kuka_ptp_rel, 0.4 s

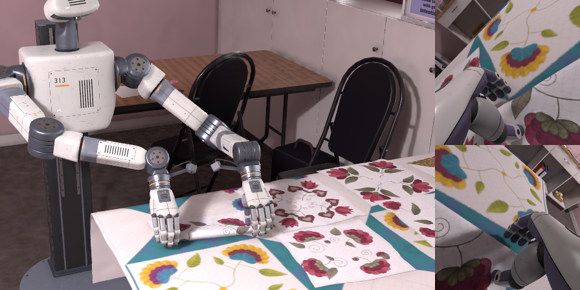R joints 77 -10 -97 58 -141 74 -92, 639 138 25, 7 -1 -100, 99 -14 8, 58, tips 15 10 125, 21 83 126, 4 83 125, -12 83 122, -28 85 109. L joints 39 41 -25 76 48 -60 1, 678 381 25, 7 -1 -100, -99 13 -7, 57, tips 15 -10 125, 21 -83 125, 4 -83 125, -13 -84 122, -28 -85 109. Torso joints 592. Camera 2161 -426 958, -84 39 -37, 41 91 2

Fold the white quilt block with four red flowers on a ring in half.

R: PTP_REL {A1 4.04, A2 2.91, A3 2.30, A4 6.41, A5 3.06, A6 4.20, A7 -0.45}
R: GRIP(58.0)
L: PTP_REL {A1 2.68, A2 2.19, A3 1.08, A4 2.99, A5 1.89, A6 -5.39, A7 0.74}
L: GRIP(57.7)
